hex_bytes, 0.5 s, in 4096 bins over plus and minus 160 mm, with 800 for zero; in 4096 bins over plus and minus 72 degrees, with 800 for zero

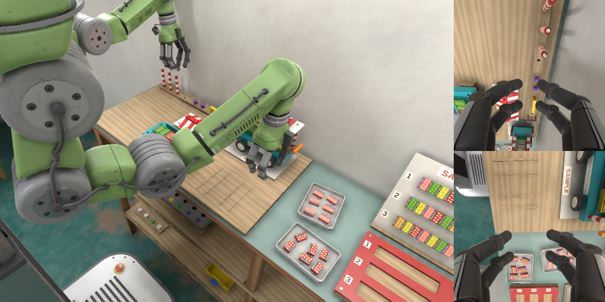R 125 561 542, 0 100 0, 65 0 76, 51, tips 18 -33 147, 18 34 147, -18 33 147, -18 -33 147. L -164 547 1038, 16 98 -14, 62 1 79, 20, tips 18 18 147, 18 -18 146, -18 -18 146, -18 18 146. Base. Camera 732, 3 69 72, 100 -4 0

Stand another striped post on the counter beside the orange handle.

8058017FF80080080099E80080080080080080080080080080080080098B91A96E80E7F982ED62800800800800800800800800800800800800800800800
